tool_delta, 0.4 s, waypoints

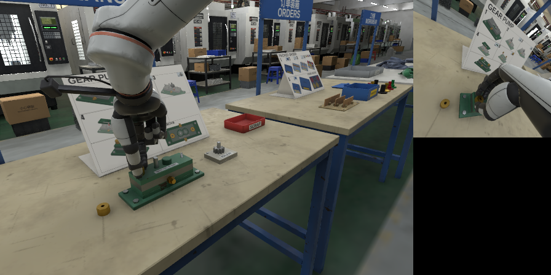R -167 254 489, 1 100 0, -24 1 97, 15, tips 21 46 176, 34 83 178, 9 83 178, -14 57 84, -30 57 76. Camera 336, -1 36 93, 100 4 0

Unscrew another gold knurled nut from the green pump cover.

R500499500500500445485t503528490i497485494m499486493r499502496l500501498
